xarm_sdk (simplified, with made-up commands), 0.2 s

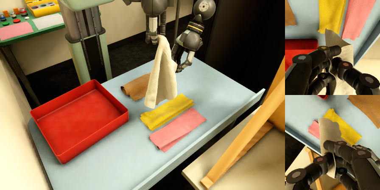R 538 2 395, 7 0 -100, -69 73 -5, 0, tips 0 -6 145, 23 -4 145, 0 9 149, -23 -4 145. L 553 109 236, 8 -53 -84, 100 2 8, 0, tips 0 7 145, 23 4 144, 0 -8 150, -23 4 144. Base. Camera 984 -375 714, -58 41 -70, 60 80 -2
right.set_servo_cartesian([538.0, 1.8, 394.7, -177.2, 2.7, -136.5])
right.set_gripper_position(0)
right.move_thumb(0.0, -6.1, 145.1)
right.move_index(23.0, -4.3, 144.9)
right.move_middle(0.0, 8.6, 148.7)
right.move_ring(-23.0, -3.9, 145.0)
left.set_servo_cartesian([553.2, 108.9, 235.9, 174.8, 32.2, 88.4])
left.set_gripper_position(0)
left.move_thumb(0.0, 7.4, 145.5)
left.move_index(23.0, 3.8, 144.1)
left.move_middle(0.0, -8.3, 149.6)
left.move_ring(-23.0, 4.0, 144.3)
base.move(0.0, 0.0, 0.0)

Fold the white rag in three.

right.set_servo_cartesian([536.4, 2.2, 391.9, -177.2, 2.7, -130.0])
right.move_thumb(0.0, 4.0, 140.5)
right.move_index(23.0, -4.0, 145.2)
right.move_middle(0.0, -3.2, 143.9)
right.move_ring(-23.0, -4.7, 144.6)
left.set_servo_cartesian([550.2, 124.6, 244.6, 175.3, 28.7, 89.1])
left.move_thumb(0.0, -3.1, 140.5)
left.move_index(23.0, 3.4, 144.2)
left.move_middle(0.0, 4.8, 144.4)
left.move_ring(-23.0, 4.1, 144.3)
